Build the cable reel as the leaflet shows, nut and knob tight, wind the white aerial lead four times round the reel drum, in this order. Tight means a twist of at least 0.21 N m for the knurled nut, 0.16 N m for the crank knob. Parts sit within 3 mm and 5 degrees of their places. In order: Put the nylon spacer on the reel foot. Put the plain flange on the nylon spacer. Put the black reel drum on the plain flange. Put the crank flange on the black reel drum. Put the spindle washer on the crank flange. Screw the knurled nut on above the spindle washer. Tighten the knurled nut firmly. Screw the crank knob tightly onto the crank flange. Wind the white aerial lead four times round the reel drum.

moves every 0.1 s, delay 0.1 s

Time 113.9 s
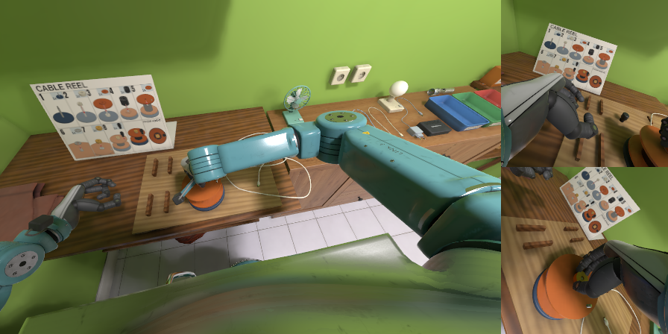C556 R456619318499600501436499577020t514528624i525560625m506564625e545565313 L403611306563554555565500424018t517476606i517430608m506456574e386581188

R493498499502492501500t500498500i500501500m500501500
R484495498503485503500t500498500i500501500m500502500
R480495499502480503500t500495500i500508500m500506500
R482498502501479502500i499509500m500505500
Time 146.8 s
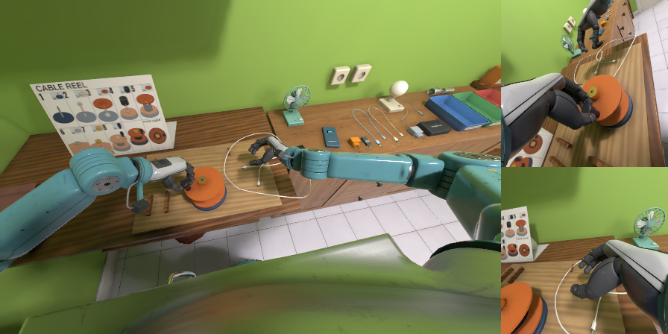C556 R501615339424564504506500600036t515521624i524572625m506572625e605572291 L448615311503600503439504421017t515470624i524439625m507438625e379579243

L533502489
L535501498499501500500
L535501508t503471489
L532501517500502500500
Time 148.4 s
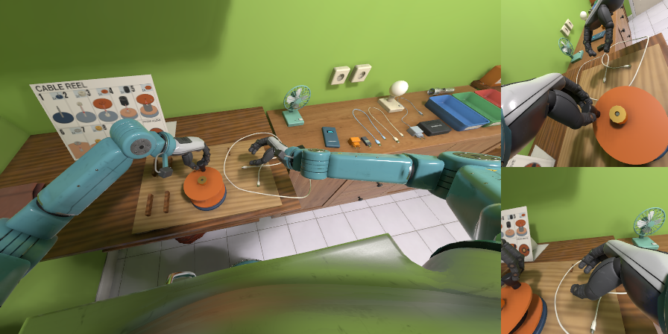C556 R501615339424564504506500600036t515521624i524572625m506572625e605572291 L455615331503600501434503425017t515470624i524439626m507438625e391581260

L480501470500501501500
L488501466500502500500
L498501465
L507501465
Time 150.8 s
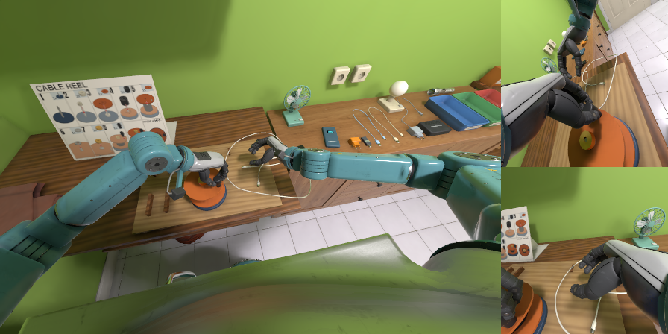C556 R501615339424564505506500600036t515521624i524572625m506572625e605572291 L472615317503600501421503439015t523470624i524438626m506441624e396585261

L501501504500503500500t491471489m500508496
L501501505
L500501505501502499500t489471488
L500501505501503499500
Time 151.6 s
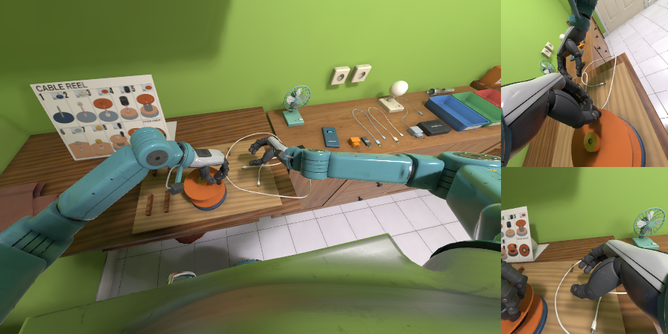C556 R501615339424564505506500600036t515521624i524572625m506572625e605572291 L472615320503600501418503443015t523470624i525439625m505442624e397584263

L500501505500503500500
L499501506
L499501506501503499500t485471488
L499501506
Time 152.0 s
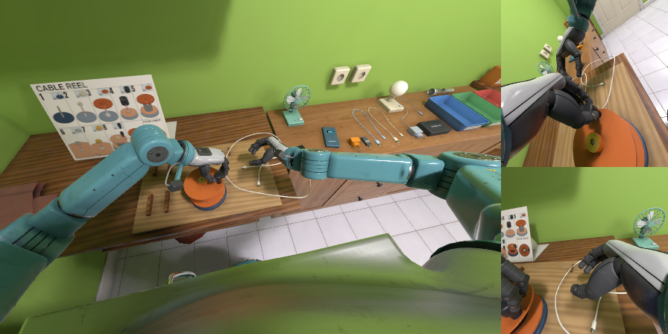C556 R501615339424564505506500600036t515521624i524572625m506572625e605572291 L472615321502600500416502446015t522470624i525439625m505442624e397584264

L500500501500500500500
hold
hold
hold
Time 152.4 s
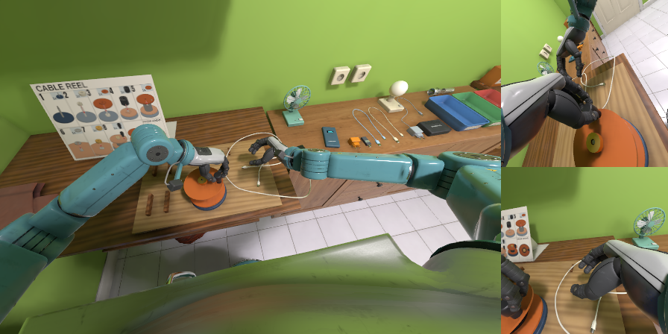C556 R501615339424564504506500600036t515521624i524572625m506572625e605572291 L472615320503600500416502446015t522470624i525439625m505442625e397584264

hold
L500500501500500500500
hold
hold
Li497514495m501508496
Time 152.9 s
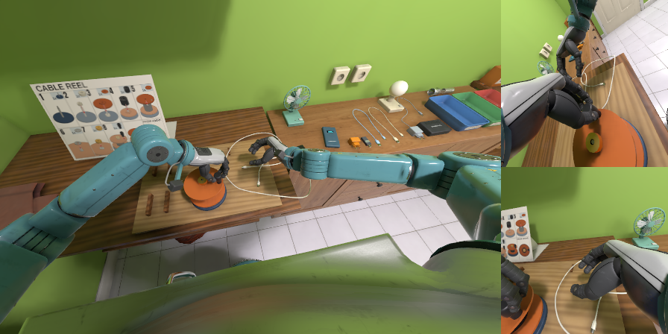C556 R501615339424564504506500600036t515521624i524572625m506572625e605572291 L472615320502600500417502445015t521470624i525439625m505441625e397584264

hold
R507501500500502500500 Lt495486496i499507498m501504498
R519503500500507499500 Lt499500500i501500500m499500500
R532506499499512498500 L500500503501502500500t500501500i500499500m499499500
R543507498499516498500 Lt499501500i500499500m499498500
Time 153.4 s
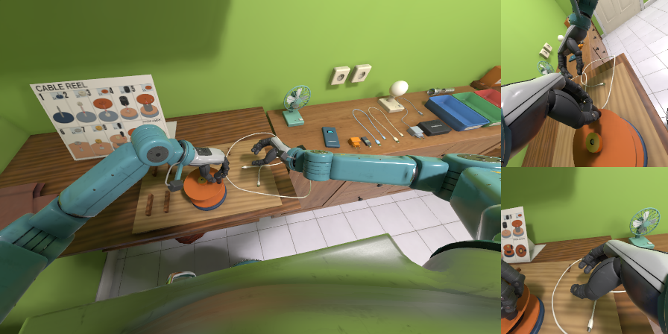C556 R505616339424565508510500599036t515521624i524572625m506572625e607572289 L472615320502600500416502445017t523471625i525438626m506441625e397584263

R550508498499519498500e522492478 Lt498501500i500498500m500497500
R552508498499520498500e521489479 Lt498502500i500497500m500497500
R552508498499520497500e518488481 L500494500t496508499i500492499m501489500
R552509498499520497500 L502484500t494510500i499491500m501489501
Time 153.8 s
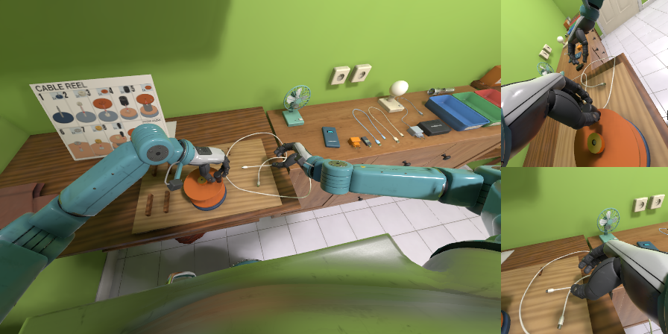C556 R525619339431567526536501593036t515521624i524572625m506572625e615569280 L472615321502600500416502446022t522473625i525436626m505438625e397584264

R551512497499519497500 L509478502501504500500t495506500i499493500
R549517497499519497500 L519479505503511500500t497501500
R545524497499517498500 L527484507504516501500t498499500m501499500
R541532497498514498500 L531488508505517501500
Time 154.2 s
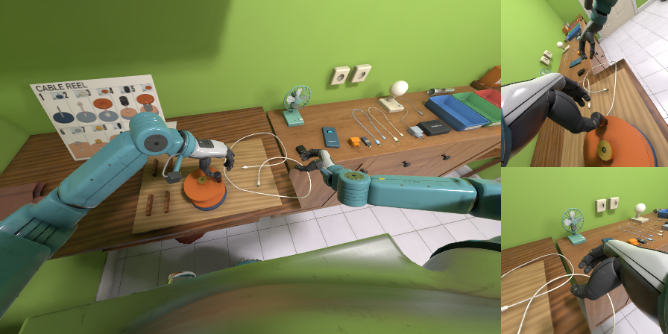C556 R547624338443570543560500580036t515521624i524572625m506572625e621565273 L476608322503600502412503453039t516481624i524427626m506427626e399581268

R538537496498513498500 L529493507504516501500
R535539495498512498500e497509497 L525498506504513501500
R529535495498510498500 L517500504503509500500
R522526497499508498500 L508501502501504500500
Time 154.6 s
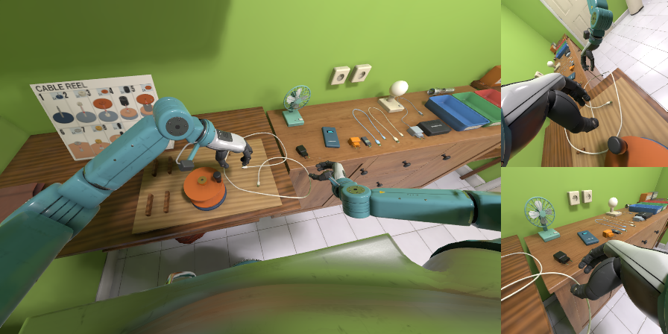C556 R564639336454573551575501566036t515521624i524572625m506572625e622567269 L488604325502600508404504474039t515480624i524427625m507427626e408578277

R515517498499506499500
R507508499 L500500500
hold
hold
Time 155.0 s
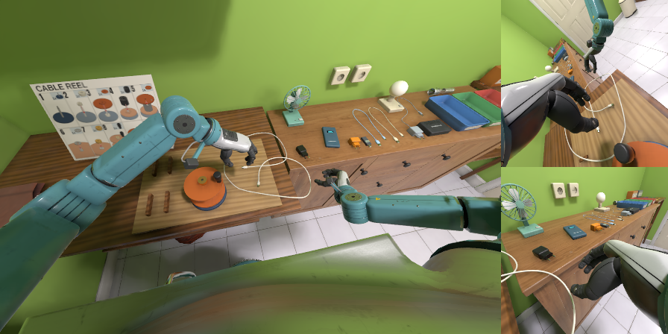C556 R571647336460574554580500560036t515521624i524572625m506572625e621569269 L490605326502600509403504478039t515480624i524427625m507427626e410578278

hold
Li500498500
Lt500507501i499490502m499509495
Lt500519501i496479501m498525477
Lt500524500i494477499m499526462
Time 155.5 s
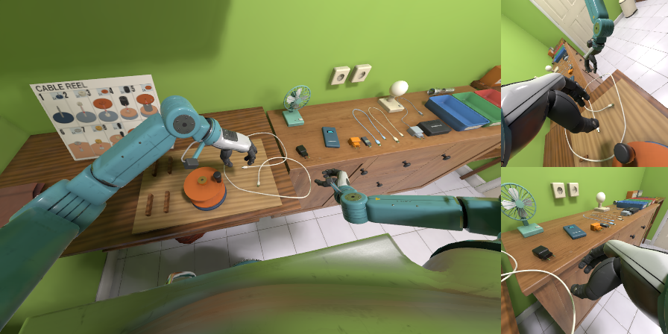C556 R571647336460574554580500560036t515521624i524572625m506572625e621570269 L490604326502600509403504477043t515484625i523420627m505433622e410578278

Lt500523498i493480497m503518459
Lt500516497i495487497m502504475
Lm500501488
Lm500500495
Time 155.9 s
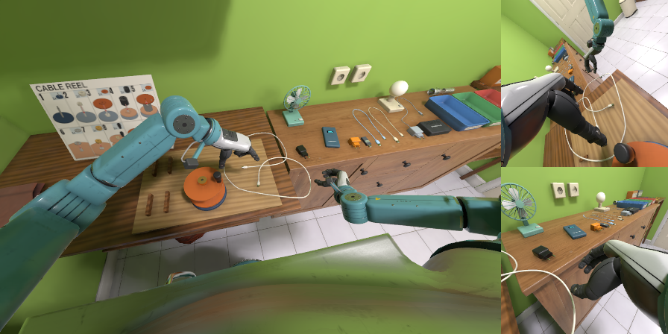C556 R571647336460574554580500560036t515521624i524572625m506572625e621570269 L490604326502600509403504477070t515510624i516395624m506456578e410578278

hold
Rt500499500i500502500
Rt499492502i498510502m499491495
Rt499481502i496522502m499476477
Rt500474500i494524500m500475462
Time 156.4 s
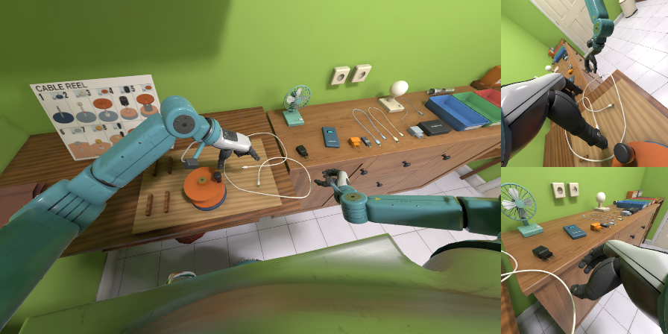C556 R571647336460574554580500560039t515519625i524576626m506570624e621570269 L490604326502600509403504477072t515512623i515394624m506456575e410578278

Rt501475497i495522496m499484462
Ri496513496m501494473
Ri497507498m501499488
Rm501499494
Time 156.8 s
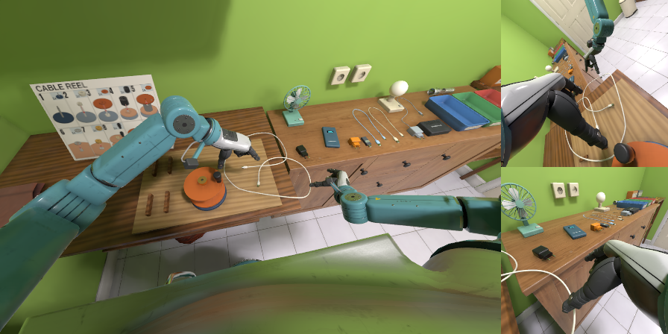C556 R571647336460574554580500560069t515490624i517604625m506544581e621570269 L490604326502600509403504477072t515512623i515394624m506456575e410578278

hold
R498504502t500505501i499495501m500500498 L502504500500501500500t500489502i500505502
R495510504t500511502i500489502 L505510501501503500500t500484502i500511502
R492516507t500513501i500485500e490519497 L508515502501504500500t500485498i500511501
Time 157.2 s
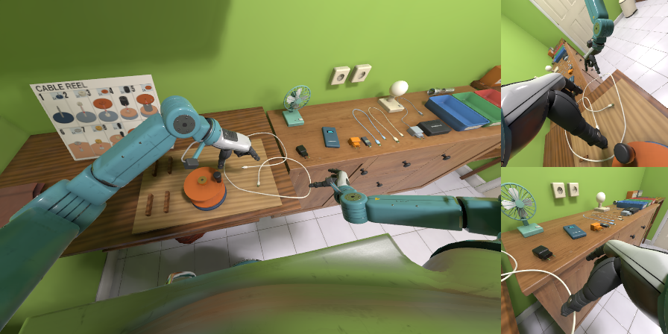C556 R571648336460574554580500560070t516489623i515604624m506543575e620570269 L490605326502600509403504478070t515510623i515395624m506456575e411578278

R491519508t500511498i500486494e488524494 L508516502501504500500t500489494i500511498
R492520507t500510493i500488488e487523495 L509517501501504500500t500490487i499511491
R492518509t499511486i500488484e487521496 L509517502502504500500t501490485i500513484
R493516510500500499500t500511485i501490489e486520495 L508517502502504501500t501490488i501511485
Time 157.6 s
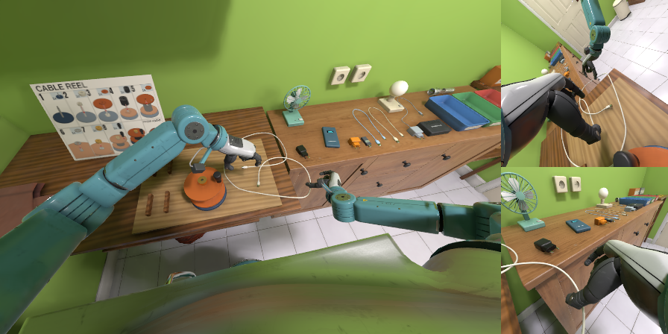C556 R567655339460574554580500560044t516505622i516584619m506544574e616579267 L494612326503599510401504484042t515491618i515412623m506456575e414580278

R493515510t500510488i501490494e486519495 L508517502501505501500t501488494i501510491
R494514510t501512494i501491499e486518496 L508517502501505500500t501490498i501510497
R494513510t501510498i501489500e487517495 L508517502502504500500t501490499i501510499
R496509508t502511500i501495500e490513496 L508516501502504500500i501505500
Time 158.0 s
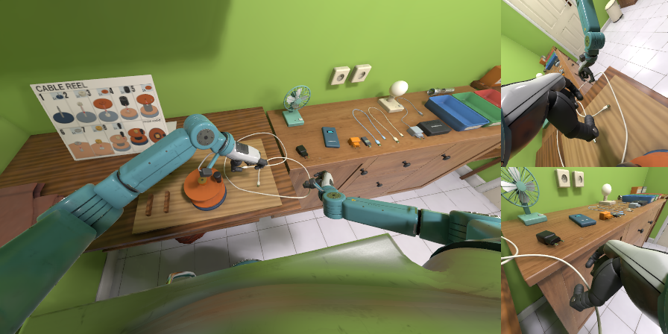C556 R564662343460575553580500560024t516519607i517571608m506544574e610587266 L497619327503599512400504491021t517478607i516427608m506456575e417582278

R498504503t501507500i501495500 L508517501501504500500t500499500i500501500
Rt501505500 L508517502501504500500t499507500i500500499m500500499
Rt500497500i500499500 L508517502501505500500t500504500i500502500m500501500
Rt499495499i500498499m500500499 L507517502502505500500t500498499i500503500
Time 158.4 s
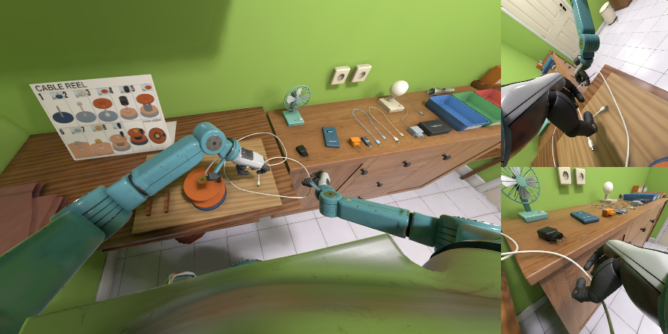C556 R563664345460575553580500560009t518530607i518564608m506544574e607590264 L501626328503599514400504497015t517474607i517432607m506456574e421584277

Rt500501500i500499500m500500501 L507517501502504501500t501496500
Rt500500499i500499500m500499500 L507517501501504501500t500496500
Rm500500499 L507517502501504500500t500501500i500501500m500499499
Rt500503500m500501500 L507517502502504500500t500499500m500499500
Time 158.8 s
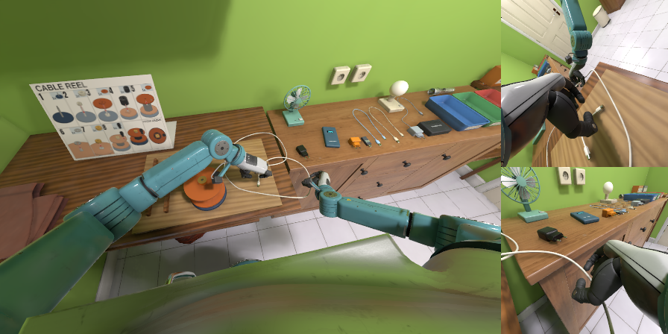C556 R563664345460575554580500560010t517528606i518563608m506543574e607590265 L504633329503599515400503504012t517473606i517435608m506457574e426586278

Rt500501500m500501500 L507516501502504500500t500501500
L505512501501503500500m500500499
Rt500501500m500500501 L502506500t500500499m499500500
Rt501500500i500499499m500499500 Lt500498500m500500501
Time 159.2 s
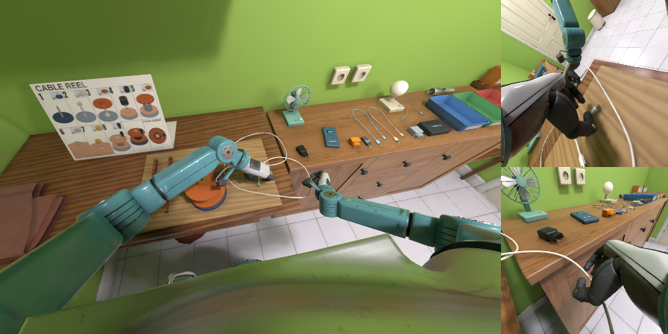C556 R563664345460575554580500560010t517529606i518563608m506544574e607590265 L507640329504598517400503509013t517473606i517435608m506456574e430587277

Rt501500500m500500499 L500500500m500500501
Rt500501500i500499500m500499500
Rt500501500m500500499
hold
Rt500501500i500501500m500500501
hold
Rm500500501
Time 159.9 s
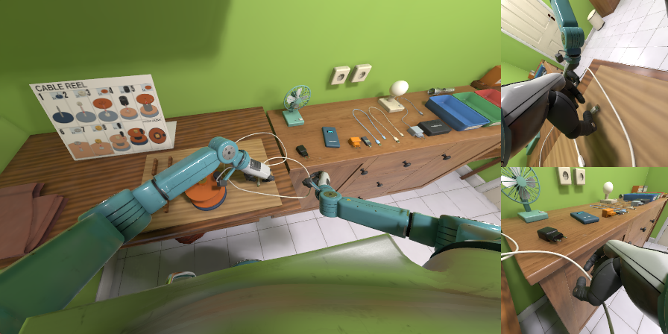C556 R563664345460575554580500560007t518531606i518563608m506543574e607590264 L507640329504598517400503509011t517471606i518435608m506456574e430587277

hold
L500503500500501500500
L499509500500502500500
L499512499500502501500
L500510500
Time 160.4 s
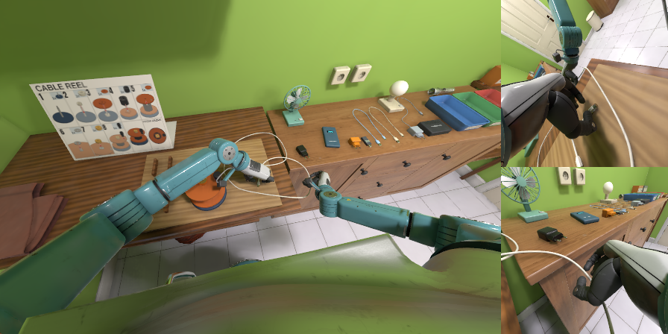C556 R563664345460575554580500560007t518531606i518563608m506543574e607590264 L506642329504598517401503511011t517471606i518435608m506456574e431587277

L501508500500501500500
L500508500
L500507500
hold
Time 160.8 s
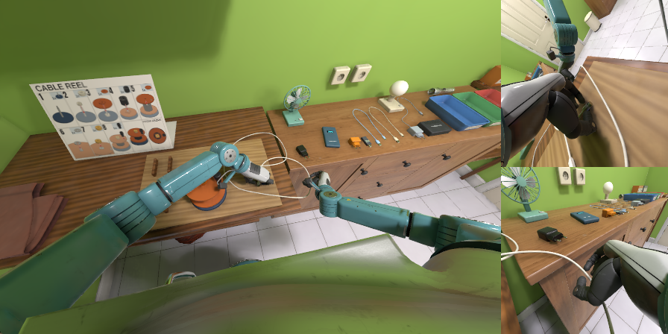C556 R563664345460575554580500560007t518531606i518563608m506543574e607590264 L507646329504598517401502512011t517471606i518435608m506456574e432588277

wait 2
Rt500505500i501495500 Lt501496500i501505500
hold
Ri500495500 Lt500496500
Ri500495500 Lt500497500i500505500
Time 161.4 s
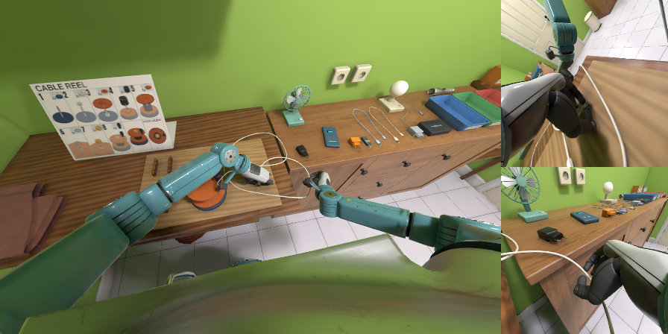C556 R563664345460575554580500560002t518535606i519559608m506543574e607590264 L507647329504598517401502512006t518469607i518439608m506456574e433588276

Ri500495500 Li500505500
Rt500501500i501495500 Lt500498500i500505500
Rt500502500i501496500 Lt500500499i500501500
Rt500503500 Lt501497497i501504497m500500499
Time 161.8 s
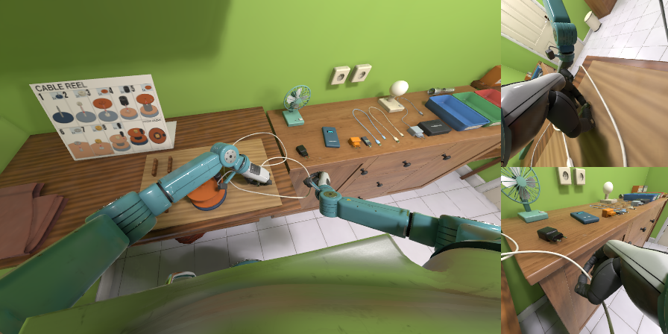C556 R563664345460575554580500560000t518537606i519554608m506543574e607590265 L507646329504598517401502512002t518466607i518443608m506456574e433588276

Rt500504500i500498500 Lt501491495i502509495m500500497
Rt500504500 Lt502487493i503512492
Rt500504500 Li502511493m500500497
Rt500500499i500498499 Lt501487494i503513493m500500497
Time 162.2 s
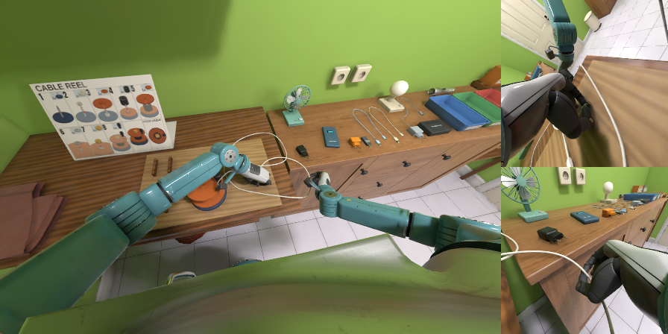C556 R563664345460575554580500560000t518540607i519552609m506543574e607590264 L507647329504598517401502512000t518465605i519444607m506456572e433588276

Rt500500499m500500499 Lm500500497
Lm500500497
Rm500500499 L500495500m500500497
L500486500
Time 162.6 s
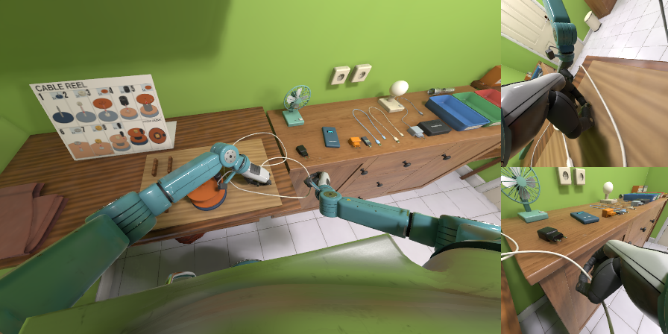C556 R563664345460575554580500560000t518539607i519552608m506543573e607590265 L507646329504598517401502512000t518464605i519445608m506456568e433588276

L500478501m500500497
Rm500500499 L499474502
R500495500 L496473506498496499500
R500484500e506496495 L494474511494489498500i503513491m500499498
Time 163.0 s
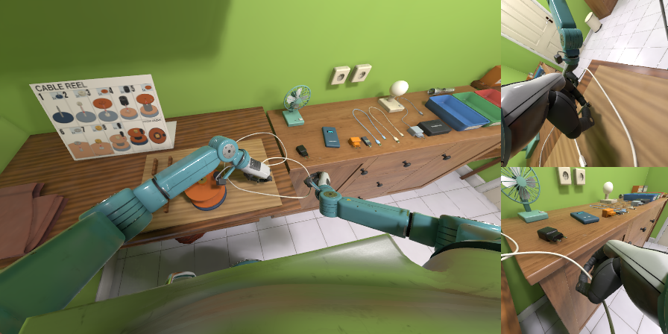C556 R563664345460575554580500560000t518539607i519551608m506543573e607590264 L506638330504598517401502512000t518464606i519445608m506456565e430586278

R499474500e509492493 L491473516490483498500
R498469500500499501500i500498499e512488497 L488471521488480497500
R494467500502494503500e516482500 L483473523488478497500
R489468500504487506500e520477500 L477479524488478497500
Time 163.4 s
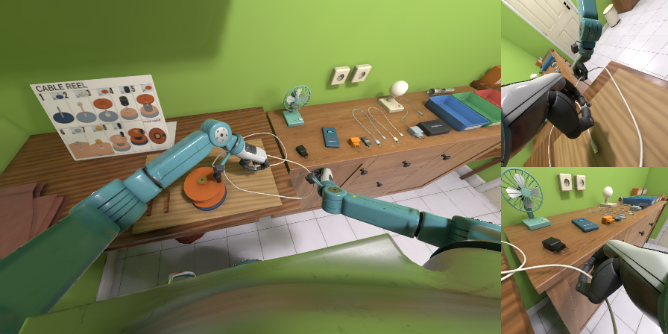C556 R563654346460574553580500560000t517539607i519551608m507543572e611587263 L503627336505600506401506490000t518464606i519445608m506455563e428582281

R485468500505481509500e520476497 L469485524488479497500
R482468500506479511500e517480492 L461492523489481497500
R478470499506479510500e511488490 L456497522490482497500
R476476499506480509500e504497490 L453501521491483497500
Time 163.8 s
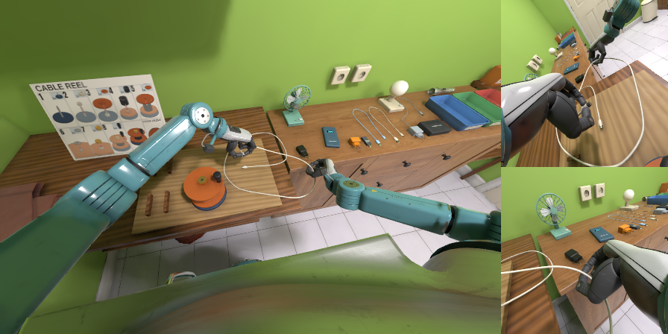C556 R556640345440565546563503578000t517539607i519551608m507543572e618578261 L490620345510599490409505459000t518464606i519445608m506455563e424578283

R473482499505481509500e498506491 L453503519491483498500
R471487499505483509500e494512494 L452504517491484498500
R469491499505484508500e491514500 L451505513493488499500
R468494500504485507500 L451505509497494499500
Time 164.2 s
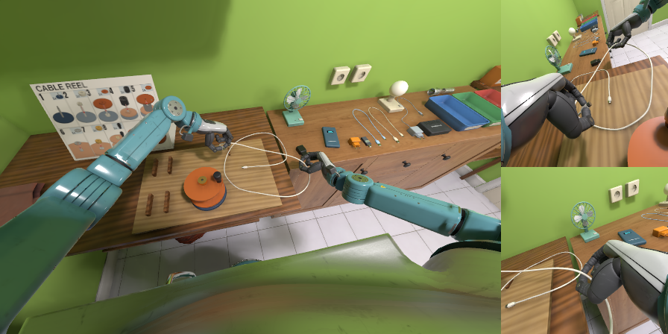C556 R544632344421553531539504592000t518539607i519551608m507543572e618579258 L471621353518596480422501438000t518464606i519445608m506455563e418575283

R470495499503486507500 L451506504
R474496499503488506500 L451507500
R482498499503492504500 L452507495500500501500
L453507488
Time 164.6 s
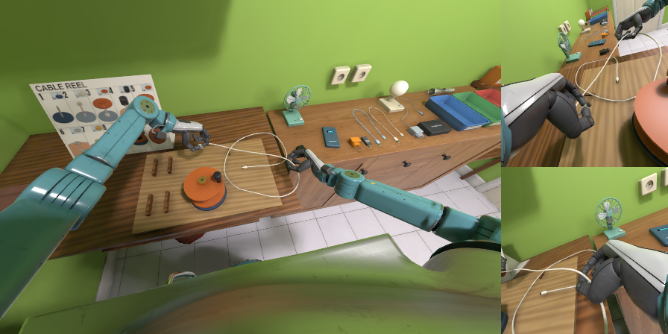C556 R531629343412544517519501598000t518539607i519551608m507543572e614584261 L450623355520596478425500434000t518464606i519445608m506455563e412573282

L459507484
L468506485e480501487
L481504491
L492502496
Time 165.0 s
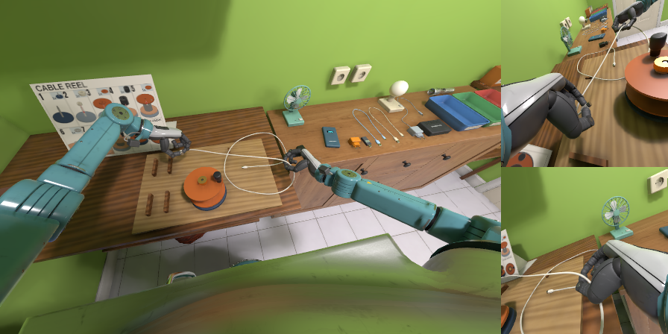C556 R529629343411542515516500599000t518539607i519551608m507543572e613585261 L433626350519596478425500434000t518464606i519445608m506455563e403574276

hold
R500500500
Lt502488494i503513490
hold
hold
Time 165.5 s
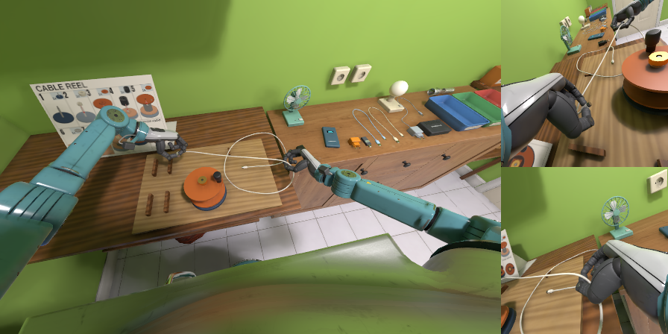C556 R529629343411542515516500599000t518539607i519551608m507543572e613585261 L431627349519596478425500434000t518464605i519445608m506455563e401574275

R501505500 L492503490
R502510500 L483506478
R500511500 L478508464
R498508500 L478506455
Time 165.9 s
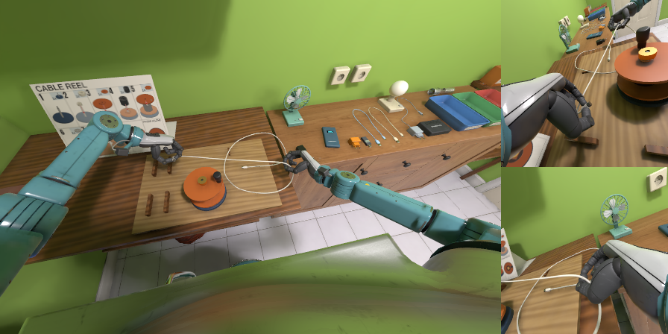C556 R529631343411542515516500599000t518539607i519551608m507543572e612587260 L426628343519596478425500433000t518464605i519445608m506455563e397576271

R498505501 L485504448
R497501501 L493501444
R496500502 L502500443e471497448
R496500502 L510499444
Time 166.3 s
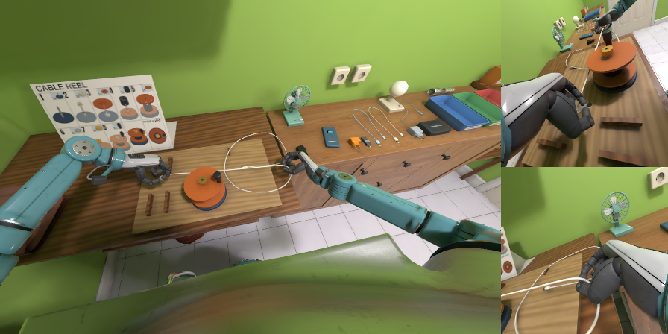C556 R528633344411542515516500599000t518539607i519551608m507543572e610589260 L421630321518596479425500433000t518464605i519445608m506455563e383580250

R496500502 L520497447
R496499502 L528495451
R496499502 L536495457
R496500501 L542495463
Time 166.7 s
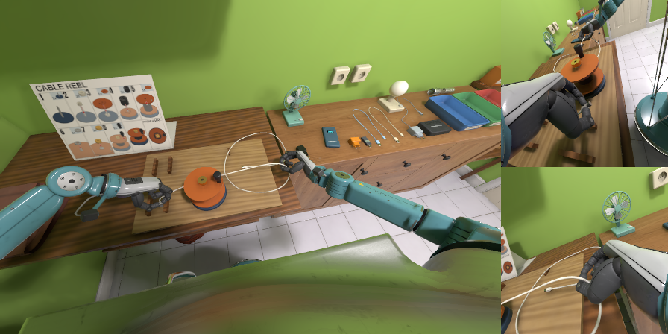C556 R526633344411542515516500599000t518539607i519551608m507543572e609589262 L430628299518596479425500433000t518464605i519445608m506455563e374576231

R496501501 L547494471t502489495
R496500502 L551494478
R496499502 L554494484
R496500502 L555494490
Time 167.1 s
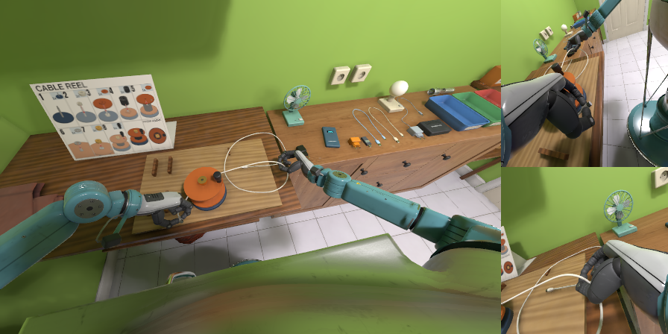C556 R524633345411542515516500599000t518539607i519551608m507543572e608589263 L450626287519596478425500433000t518464605i519445608m506455563e375578227

R496500501 L555494500
R496500501 L554494509
R496499502 L552495520
R496500502 L547497529
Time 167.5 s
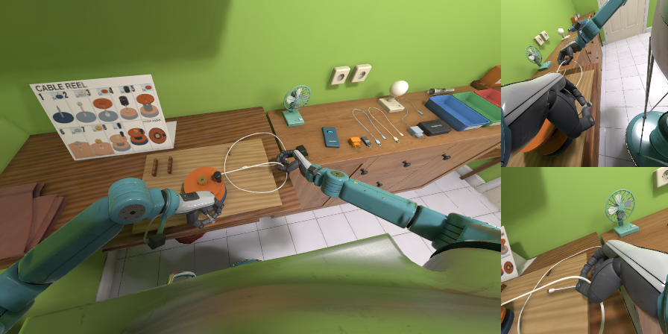C556 R523633346411542515516500599000t518539607i519551608m507543572e607590264 L473623288519596478425500434000t518464605i519445608m506455563e388591238

R496500502 L540499538
R496500501 L533499544
R496499501 L523499550
R496499502 L514499554
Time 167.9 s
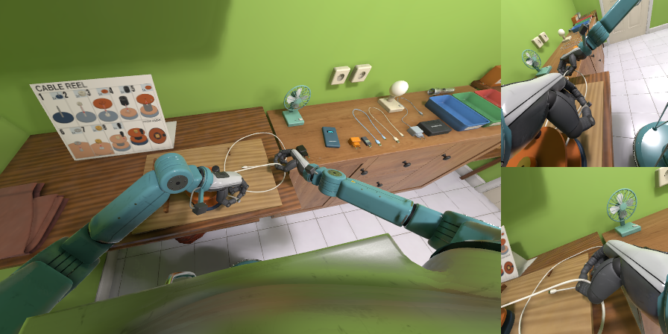C556 R521633346411542515516500599000t518539607i519551608m507543572e606590265 L489623305519596477425499434000t519464606i519445607m506455563e405596255

R496500502 L502500555
R497500502 L492500555
R497500501 L480500552
R496500501 L472499548
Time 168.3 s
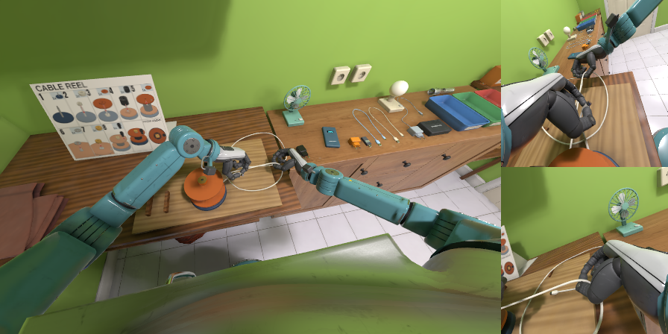C556 R519632347411542515516500599000t518539607i519551608m507543572e606591267 L489623328519596477425499434000t520465606i519445607m506455563e415591269

R496499502 L463499541
R496499502 L456500534
R497500502 L449500524
R496500501 L445500514
